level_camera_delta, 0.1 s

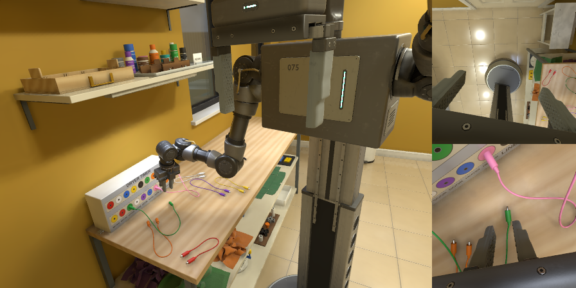R -282 611 1008, -16 97 16, 74 1 67, 27. L 52 76 289, 0 100 0, -73 0 69, 110. Base. Camera 717, -3 38 93, 100 8 0

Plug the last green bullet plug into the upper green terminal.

R503537502499501498500 L499500501500500500500 B500500500
